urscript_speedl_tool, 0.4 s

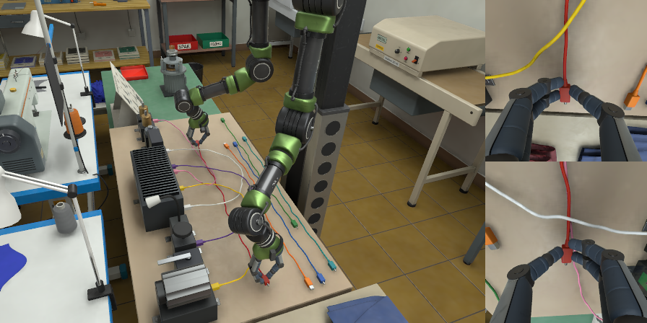R -169 920 1447, -6 100 6, -91 -3 -41, 8, tips 0 -12 144, 12 12 146, -12 14 147. L 104 923 713, -1 100 -9, 96 3 28, 8, tips 0 12 145, 12 -12 146, -12 -14 147. Base. Camera 1768, 2 58 82, 100 -4 0

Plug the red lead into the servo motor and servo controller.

speedl(in_tool([0.218, 0.092, -0.079, -0.18, 0.09, -0.97]), a=5) # right
rq_move(255) # right
set_thumb([0.000, 0.005, -0.003]) # right
set_index([0.000, -0.004, -0.001]) # right
set_middle([0.000, -0.005, -0.003]) # right
speedl(in_tool([-0.034, -0.056, -0.044, 0.11, 0.12, 0.94]), a=5) # left
rq_move(255) # left
set_thumb([0.000, 0.000, 0.000]) # left
set_index([0.000, 0.001, -0.002]) # left
set_middle([0.000, 0.000, 0.000]) # left
set_base([0.000, 0.000, 0.000])
